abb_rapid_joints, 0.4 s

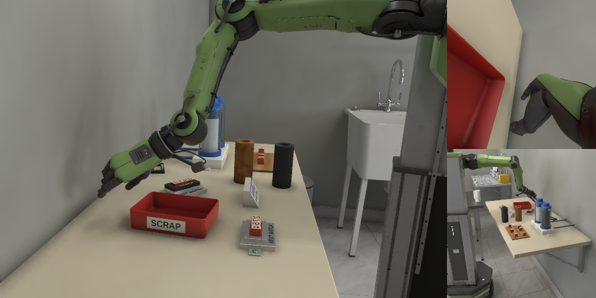R joints -59 92 86 -43 82, 297 -711 67, -24 -66 -71, 94 -33 -1, 37, tips 15 11 124, 15 82 126, 6 44 74, -10 40 66. Torso joints 783. Base. Camera 976 -188 376, -90 -36 -24, -37 93 4
MoveAbsJ [-59.4,92.4,86.2,-43.0,82.3], vmax, fine, tool0;
g_MoveTo 36.6;
Set_thumb [14.9,11.5,124.4];
Set_index [15.0,82.4,125.7];
Set_middle [6.1,43.8,73.8];
Set_ring [-10.2,40.3,65.9];
Set_torso [783.4];
Set_base [0.0,0.0,0.0];

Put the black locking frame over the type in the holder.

MoveAbsJ [-62.0,90.1,68.3,-11.3,76.2], vmax, fine, tool0;
Set_index [14.9,82.5,125.7];
Set_middle [5.8,43.8,73.3];
Set_ring [-10.2,40.3,66.0];
